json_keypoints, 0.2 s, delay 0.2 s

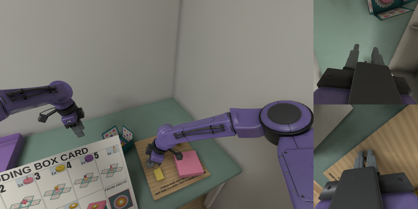R 498 -35 28, 8 33 -94, 97 -23 0, 11. L 629 266 148, 2 -6 -100, -97 -24 0, 35. Base. Camera 136 -13 639, 79 -12 -61, -15 -99 0
{"right": {"points": [489.0, -75.2, 140.5, 483.0, -31.8, 27.7, 513.5, -39.1, 27.7]}, "left": {"points": [626.8, 273.0, 268.0, 602.7, 259.0, 148.1, 655.6, 272.1, 148.3]}, "base": [0.0, 0.0, 0.000]}

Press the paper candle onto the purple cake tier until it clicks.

{"right": {"points": [488.2, -76.0, 177.4, 485.8, -33.3, 64.5, 510.5, -39.6, 64.5]}}
